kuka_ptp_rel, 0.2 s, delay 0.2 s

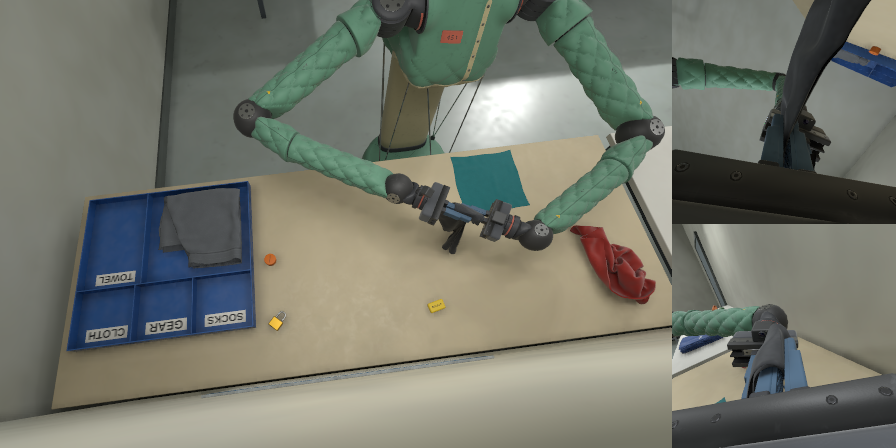R joints 63 62 -75 122 -119 1 -166, 743 -128 316, 53 85 -3, 85 -53 0, 4. L joints 70 30 -81 92 -20 62 -78, 701 -113 273, -54 -84 -5, 83 -52 -21, 4. Torso joints 718. Base. Camera 1086 -522 1237, -37 3 -93, 13 99 -2

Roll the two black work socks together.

R: PTP_REL {A1 -0.12, A2 -0.02, A3 0.06, A4 -0.01, A5 -0.04, A6 -0.01, A7 -0.04}
R: GRIP(4.4)
L: PTP_REL {A1 -0.84, A2 -0.61, A3 0.95, A4 -0.85, A5 -0.98, A6 0.41, A7 -3.27}
L: GRIP(3.9)
